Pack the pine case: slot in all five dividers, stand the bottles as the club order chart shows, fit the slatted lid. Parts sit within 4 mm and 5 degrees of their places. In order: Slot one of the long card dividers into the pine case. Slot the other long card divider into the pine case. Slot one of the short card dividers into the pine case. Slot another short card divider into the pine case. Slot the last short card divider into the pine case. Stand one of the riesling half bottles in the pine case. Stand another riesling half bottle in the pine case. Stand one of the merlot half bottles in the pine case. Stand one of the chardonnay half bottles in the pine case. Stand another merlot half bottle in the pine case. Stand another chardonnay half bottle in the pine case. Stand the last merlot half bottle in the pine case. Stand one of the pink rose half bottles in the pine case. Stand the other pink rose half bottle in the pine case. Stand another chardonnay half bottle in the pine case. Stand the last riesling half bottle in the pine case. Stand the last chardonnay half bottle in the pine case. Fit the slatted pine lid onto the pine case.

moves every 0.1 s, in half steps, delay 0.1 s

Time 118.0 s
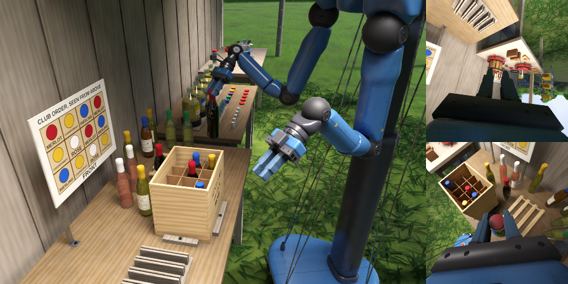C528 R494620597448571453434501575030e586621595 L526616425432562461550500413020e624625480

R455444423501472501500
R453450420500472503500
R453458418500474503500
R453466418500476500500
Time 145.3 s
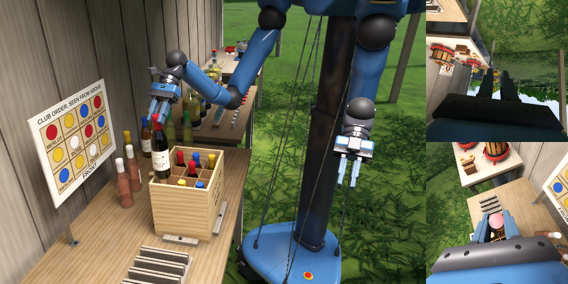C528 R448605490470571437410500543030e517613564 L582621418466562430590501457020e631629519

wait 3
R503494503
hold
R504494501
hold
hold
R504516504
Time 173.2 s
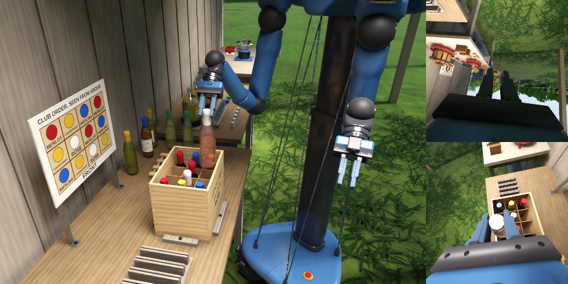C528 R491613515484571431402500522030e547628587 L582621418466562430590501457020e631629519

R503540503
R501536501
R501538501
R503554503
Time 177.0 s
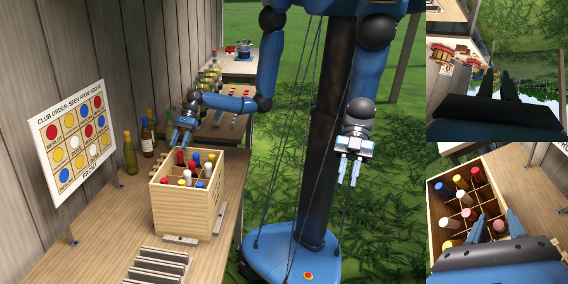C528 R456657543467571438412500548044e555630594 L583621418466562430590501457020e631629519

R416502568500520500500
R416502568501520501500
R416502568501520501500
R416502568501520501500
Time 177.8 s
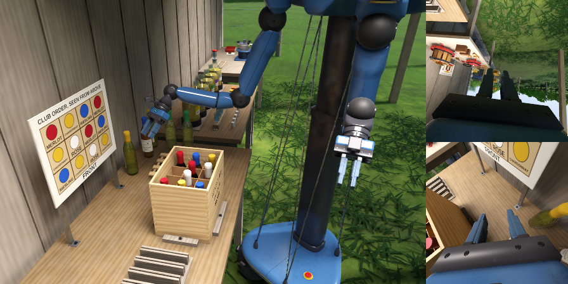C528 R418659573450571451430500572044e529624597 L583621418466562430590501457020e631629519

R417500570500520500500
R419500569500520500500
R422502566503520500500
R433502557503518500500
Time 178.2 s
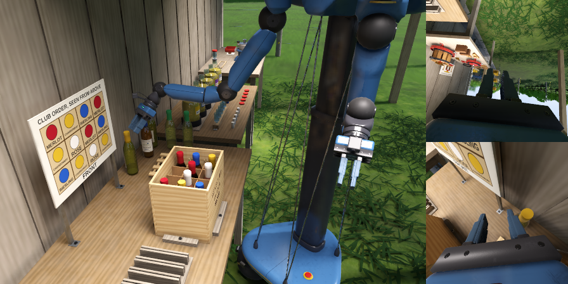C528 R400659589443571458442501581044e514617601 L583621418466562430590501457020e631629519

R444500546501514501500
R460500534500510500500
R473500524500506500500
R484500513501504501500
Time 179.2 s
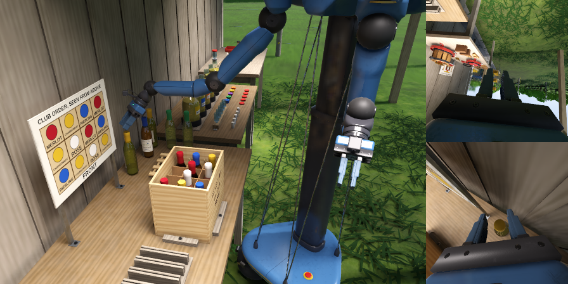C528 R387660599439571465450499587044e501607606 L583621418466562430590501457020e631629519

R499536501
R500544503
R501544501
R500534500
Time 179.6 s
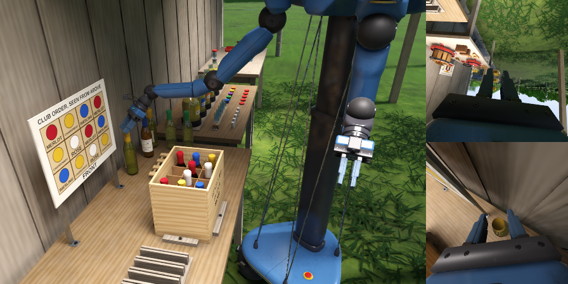C528 R387665599439571465450499587044e499606606 L583621418466562430590501457020e631629519

R500524500
R500514500
R500504500
hold
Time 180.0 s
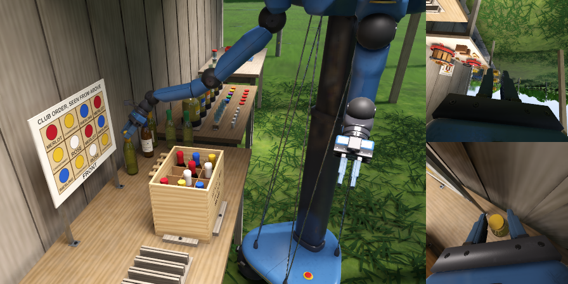C528 R387672600439571465450499587044e497603607 L582621418466562430590501457020e631629519

R501500499499500499473
hold
R501500501
hold
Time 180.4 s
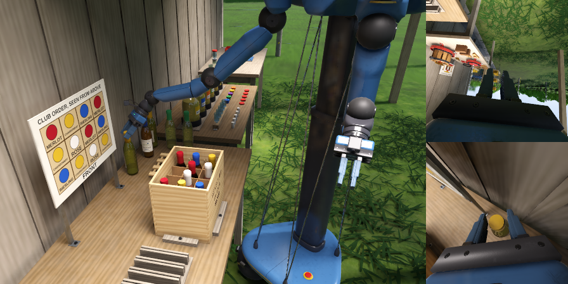C528 R387672599439571465450500587044e496603607 L583621418466562430590501457020e631629519

R500500500
hold
hold
hold
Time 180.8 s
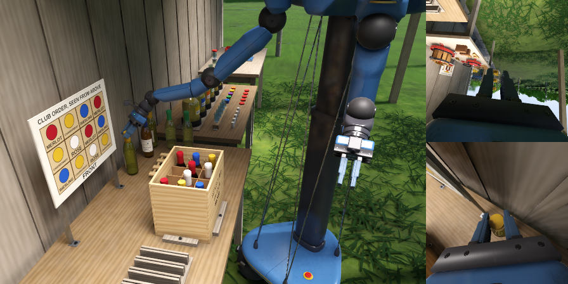C528 R387672599439571465450500587030e496603607 L583621418466562430590501457020e631629519

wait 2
R503474497500498500500
R506448492500494500500
R512418477500490503500
R529402458499488504500
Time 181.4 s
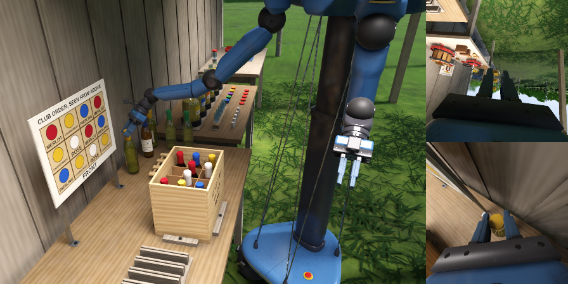C528 R388670599441572464449501586030e499605606 L582621418466562430590500457020e631629519

R542402442499486504500
R546412433499484504500
R549422427499484504500
R549426424499484504500
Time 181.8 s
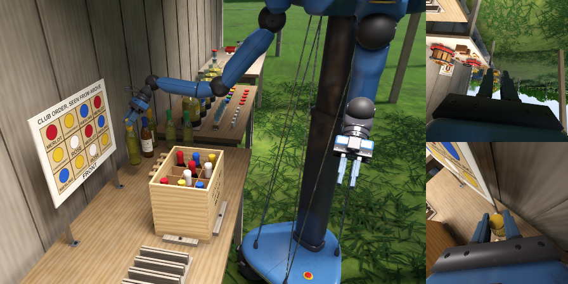C528 R396650587445572458440501580030e507613602 L582621418466562430590500457020e631629519

R549426424499484504500
R550424426499484504500
R553424426497484503500
R553424423497484503500
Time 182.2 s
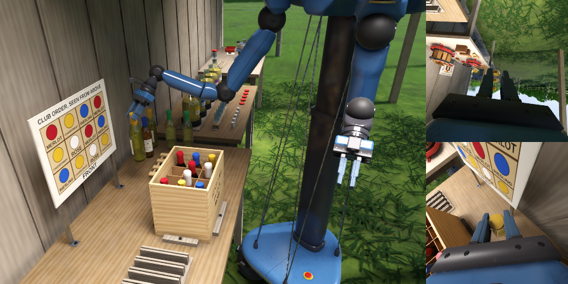C528 R407635571450572452431500573030e513617597 L582621418466562430590500457020e631629519

R553426423500484503500
R552426424500484503500
R552426424497484503500
R553428423497484503500
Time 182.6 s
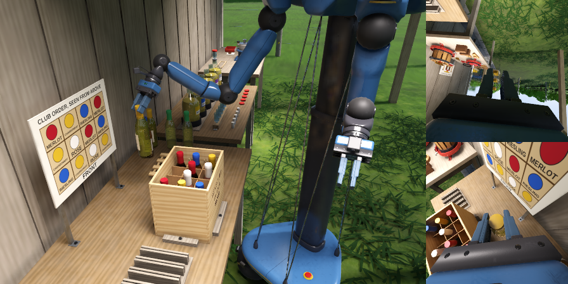C528 R417622557455572447424500565030e514617592 L582621418466562430590500457020e631629519

R555432421499484504500
R557438419499484504500
R562448414499486501500
R563458413499486501500
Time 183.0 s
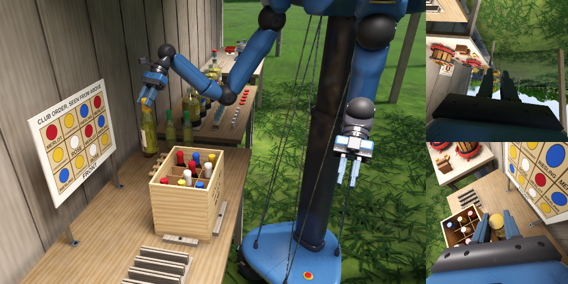C528 R431607537462572442416500555030e513616585 L582621418466562430590500457020e631629519

R563472413499486501500
R562484414499488501500
R554494424499490501500
R546500438499492501500
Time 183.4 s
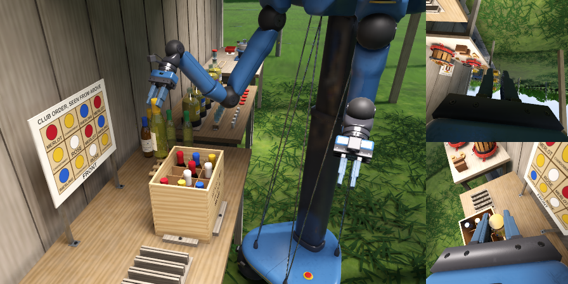C528 R444602518468571438411500546030e516616577 L582621418466562430590500457020e631629519

R534506458500494500500
R523508475500496500500
R511504489
R504500499
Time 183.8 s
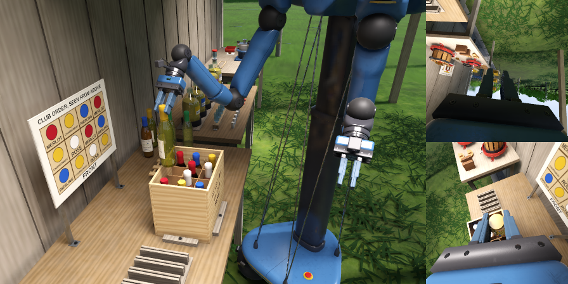C528 R452604507470571436409500542030e520617573 L582621418466562430590501457020e631629519

hold
hold
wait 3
R504494501
hold
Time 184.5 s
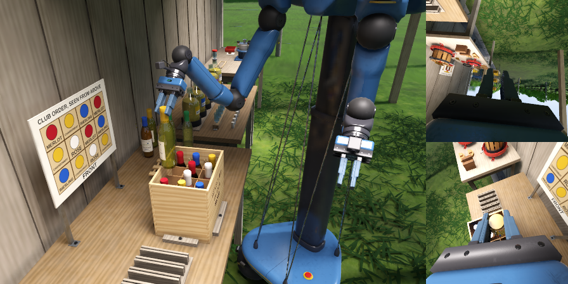C528 R452605507470571436409500542030e521618573 L582621418466562430590501457020e631629519

hold
hold
R503518500
R503542500
R504556501
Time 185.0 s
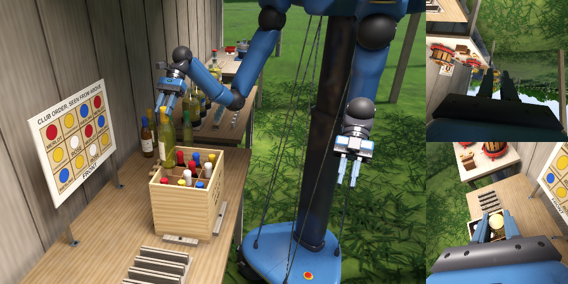C528 R452606507470571436409500542030e522618573 L582621418466562430590501457020e631629519

R503556503
R503550503
R503540503
R504536501
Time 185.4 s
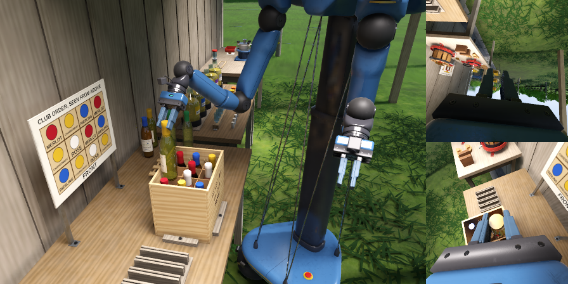C528 R452620506470571436409500542030e528622577 L582621418466562430590500457020e631629519

R504538501
R503552503
R503570503
R503586503
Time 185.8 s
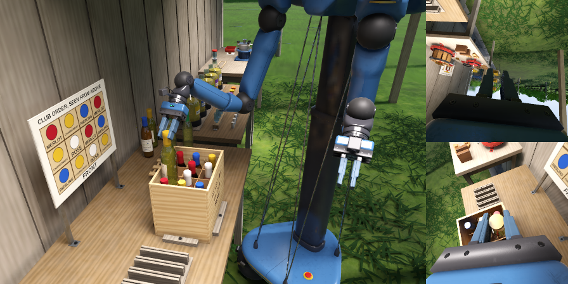C528 R453630506470571436409500542030e533624580 L582621418466562430590501457020e631629519

R503596503
R503598503
R503590503
R503578503
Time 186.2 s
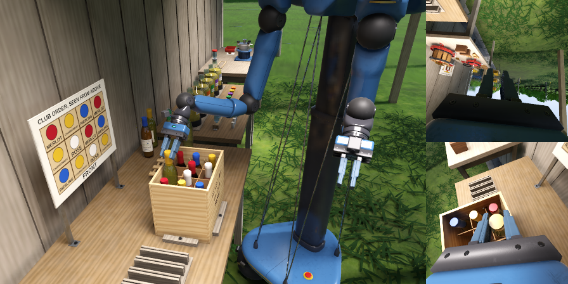C528 R452649506470570436409499542030e539626583 L582621418466562430590501457020e631629519

R503564503
R503546503
R503530503
R501512501
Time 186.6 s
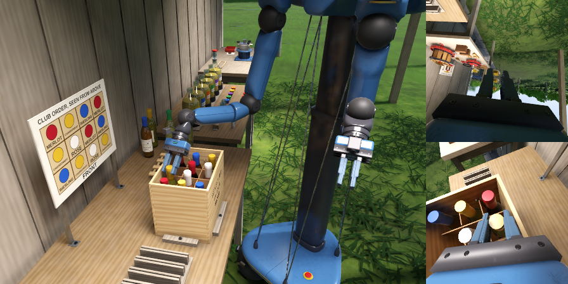C528 R453668507470571436409500542030e540627584 L582621418466562430590500457020e631629519

R503504500501500499510
R501500499500500500505
R501500501500500500500
R501500501
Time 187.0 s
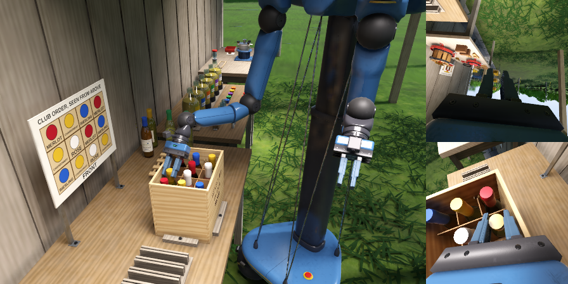C528 R453670506470571436409500542030e540627583 L582621418466562430590501457020e631629519

hold
hold
hold
hold
hold
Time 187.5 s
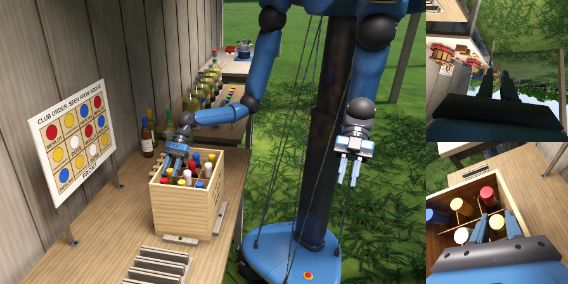C528 R453670507470571436409500542035e540627583 L583621418466562430590501457020e631629519

hold
R500502500
hold
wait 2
R500476500
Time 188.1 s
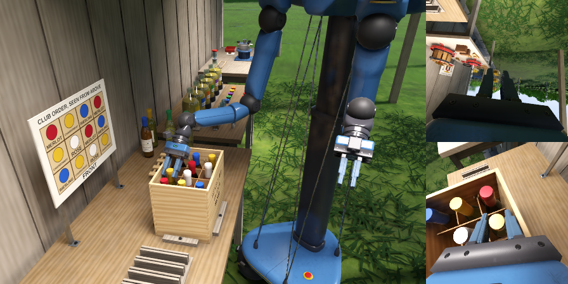C528 R453671507470571436409500542035e540627583 L583621418466562430590501457020e631629519

R500452500
R500448500
R500454503
R496466510
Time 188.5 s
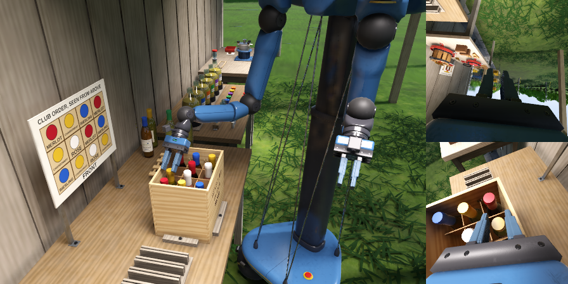C528 R453663507470571436409500542035e539627583 L583621418466562430590501457020e631629519

R491478523500504500509
R481486546500508500500
R472494572500510500500
R467498592500512500500
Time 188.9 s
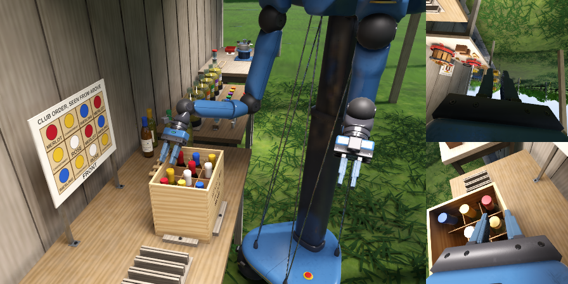C528 R450657512468571437411500545035e539627585 L583621418466562430590501457020e631629519

R464500600500514500500
R461500600500516500500
R461504600500516500500
R462504601500516500500
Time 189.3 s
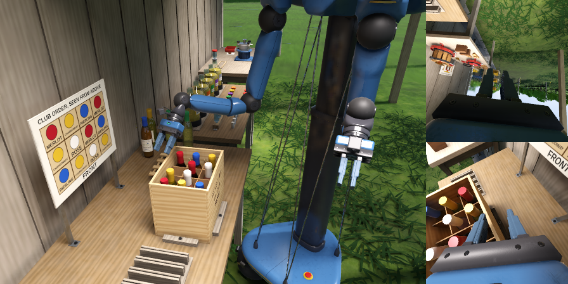C528 R442657534462571441416500554044e540627590 L583621418466562430590501457020e631629519

R462504601500514500500
R462502601500514500500
R462502601500516500500
R461502600501516501500
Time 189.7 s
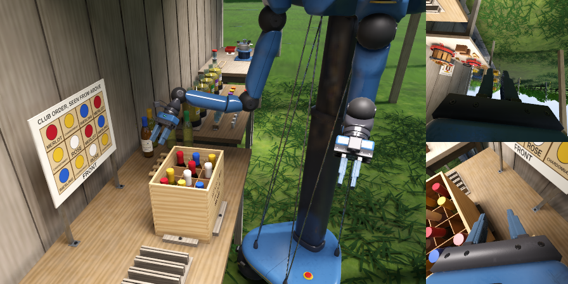C528 R433658556456571445422500563044e539627594 L583621418466562430590501457020e631629519

R459502601503516500500
R462502601501516499500
R462500601500514500500
R462502601500514500500
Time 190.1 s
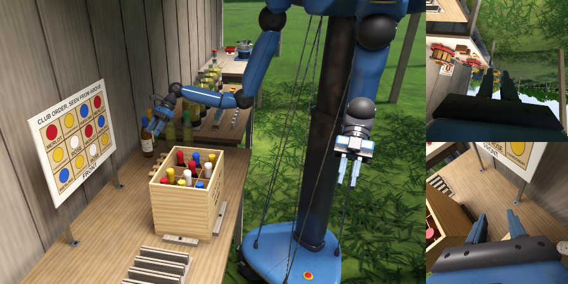C528 R425658579450571451431500572044e533626598 L583621418466562430590501457020e631629519

R462502601501516501500
R462502601501516501500
R462502601500516500500
R464502603500516500500
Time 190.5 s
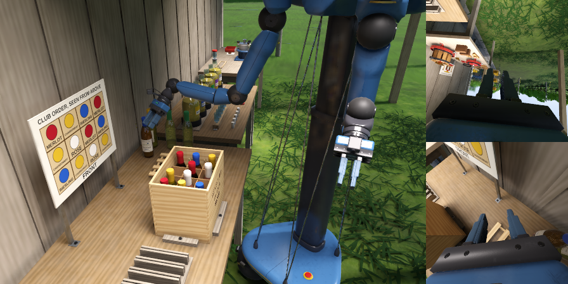C528 R416659602444571457439500579044e526622605 L583621418466562430590501457020e631629519

R464502603501516499500
R462502601503514500500
R465502596501514501500
R469500583500514500500
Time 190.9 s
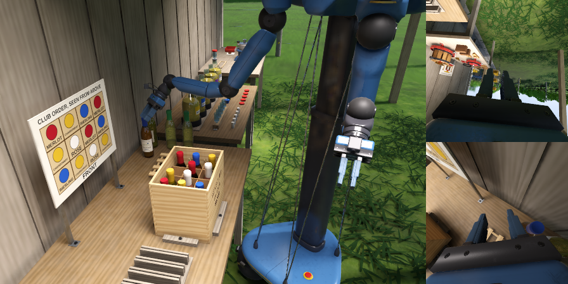C528 R407660625440571464448500586044e516616614 L583621418466562430590501457020e631629519

R475500569500512500500
R483500551501508501500
R487500535503506500500
R493500521
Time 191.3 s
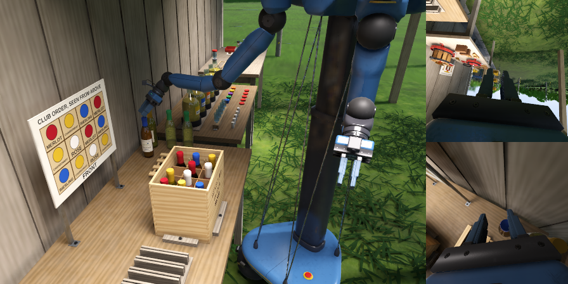C528 R402660640437571469456500590044e509609622 L582621418466562430590501457020e631629519

R497498508
hold
hold
hold
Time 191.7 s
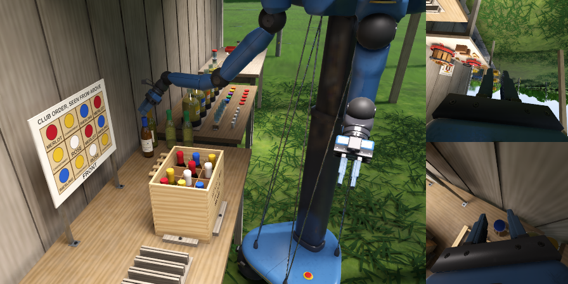C528 R401660643436571470457499590044e508608623 L583621418466562430590501457020e631629519

R501518501
R500536503
R500544503
R501542501
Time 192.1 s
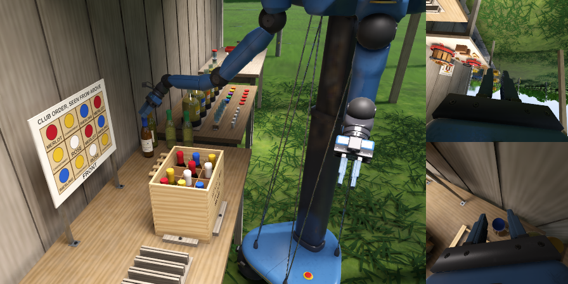C528 R400665644436571470457499590044e507607624 L583621418466562430590501457020e631629519

R503536500
R500522500
R500512500
hold
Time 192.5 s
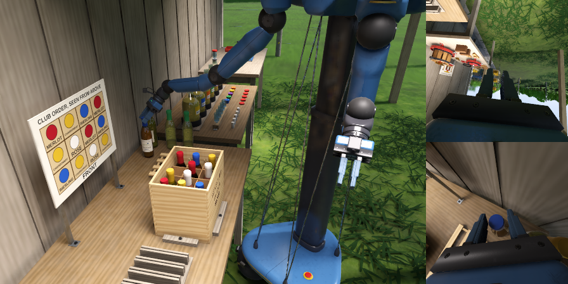C528 R401672644436571470457500590044e505605625 L582621418466562430590501457020e631629519

R500502500
R500500500499500499473
hold
hold
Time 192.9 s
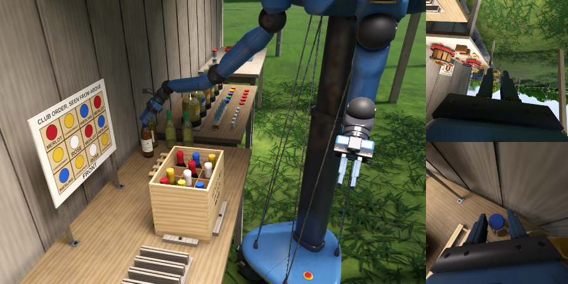C528 R401672644437571470457500590044e504604626 L583621418466562430590501457020e631629519

R500500500
hold
hold
hold
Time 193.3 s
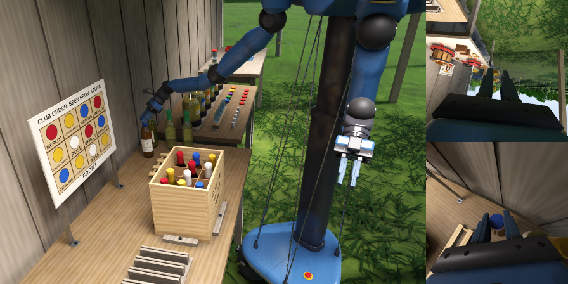C528 R401673644437571470457500590030e504604626 L583621418466562430590501457020e631629519

hold
R501476499499498501500
R504452493499494501500
R509424477500492503500
R520410455501488504500
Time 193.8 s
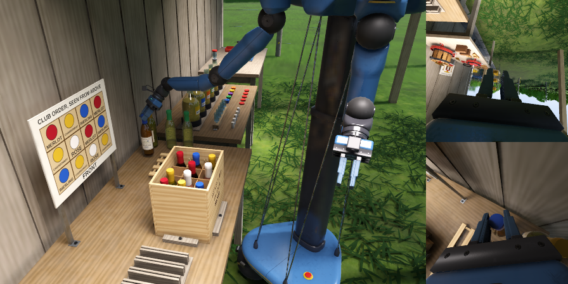C528 R401667643438572468455501589030e506606625 L582621418466562430590500457020e631629519

R530412437500486503500
R535422427500486503500
R536430420499484504500
R536436417499484504500
